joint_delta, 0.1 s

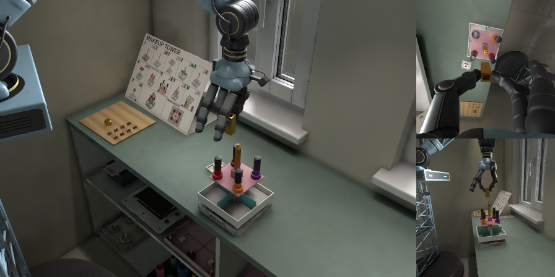R joints -28 50 -56 113 53 51 95, 637 -147 348, -4 -1 -100, -88 -46 4, 16, tips 0 -20 176, 30 98 175, 0 19 178, -30 99 175. Torso joints 710. Base. Camera 165 -1034 1009, 33 73 -59, 91 -41 0

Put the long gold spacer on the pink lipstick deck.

R526518495474508513538485t500510496i500500500m500482493r500501499 B500500500
